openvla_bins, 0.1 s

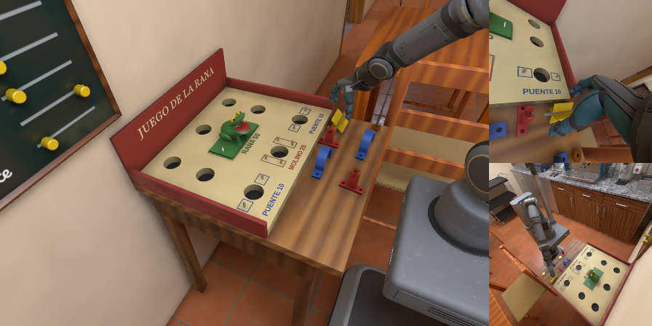R 276 -160 866, 2 71 71, -28 -68 68, 72, tips 13 -3 105, 18 81 105, 4 82 105. Base. Camera 623, -8 -71 -70

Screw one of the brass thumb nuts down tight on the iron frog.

137 129 130 128 125 122 228 128 128 128 128 128 128 128 128 128 128 128 128
